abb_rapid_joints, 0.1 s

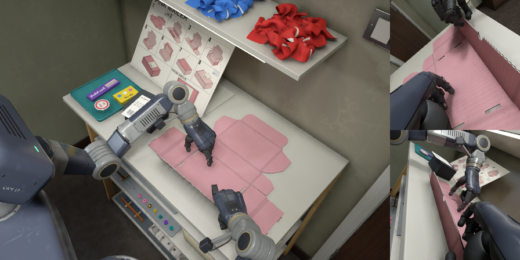R joints 73 43 -81 108 82 -62 -41, 447 -123 41, 18 32 -93, 45 81 37, 29, tips 16 16 107, 16 78 108, 6 43 74, -10 40 66, -22 39 60. L joints 0 48 -7 65 43 -100 -67, 555 57 16, 2 0 -100, -8 100 0, 49, tips 16 -4 124, 14 -92 125, 6 -43 73, -10 -40 65, -21 -40 58. Torso joints 462. Base. Camera 47 -382 925, 48 44 -76, 71 -70 4
T_ROB_R: MoveAbsJ [72.7,43.1,-80.6,107.6,81.6,-62.3,-40.8], vmax, fine, tool0;
T_ROB_R: g_MoveTo 29.3;
T_ROB_R: Set_thumb [16.2,16.3,106.8];
T_ROB_R: Set_index [16.0,77.9,107.9];
T_ROB_R: Set_middle [6.2,43.5,74.2];
T_ROB_R: Set_ring [-10.0,39.9,65.9];
T_ROB_R: Set_little [-21.7,39.1,59.5];
T_ROB_L: MoveAbsJ [-0.4,48.4,-7.5,64.6,42.6,-100.2,-67.1], vmax, fine, tool0;
T_ROB_L: g_MoveTo 49.0;
T_ROB_L: Set_thumb [15.6,-3.5,124.0];
T_ROB_L: Set_index [14.4,-91.6,124.8];
T_ROB_L: Set_middle [6.1,-43.5,72.6];
T_ROB_L: Set_ring [-9.6,-40.5,64.9];
T_ROB_L: Set_little [-21.2,-39.6,58.3];
Set_torso [462.0];
Set_base [0.0,0.0,0.0];

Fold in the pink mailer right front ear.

T_ROB_R: MoveAbsJ [75.4,40.5,-78.7,102.9,91.7,-64.7,-54.1], vmax, fine, tool0;
T_ROB_R: g_MoveTo 28.9;
T_ROB_R: Set_thumb [16.3,16.3,106.7];
T_ROB_R: Set_index [15.9,78.0,107.9];
T_ROB_R: Set_middle [6.2,43.6,73.9];
T_ROB_R: Set_ring [-10.1,40.0,66.3];
T_ROB_R: Set_little [-21.4,39.1,60.2];
T_ROB_L: MoveAbsJ [-0.1,47.1,-7.3,63.2,42.5,-99.0,-68.6], vmax, fine, tool0;
T_ROB_L: g_MoveTo 47.8;
T_ROB_L: Set_thumb [14.7,-3.7,124.3];
T_ROB_L: Set_index [14.9,-89.3,125.5];
T_ROB_L: Set_middle [6.1,-43.5,73.2];
T_ROB_L: Set_ring [-9.6,-40.5,65.4];
T_ROB_L: Set_little [-21.3,-39.8,57.5];
Set_torso [460.9];
Set_base [-0.1,0.1,0.0];
